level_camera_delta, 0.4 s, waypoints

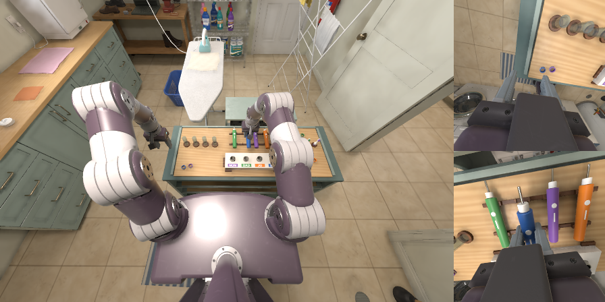R 132 775 558, -2 99 12, 100 1 4, 25. L -327 672 415, 0 100 0, 100 0 0, 52. Base. Head 0 60. Camera 862, 0 87 49, 100 0 0

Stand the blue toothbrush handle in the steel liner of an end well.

R527447441550499500495 L500500500500500500500
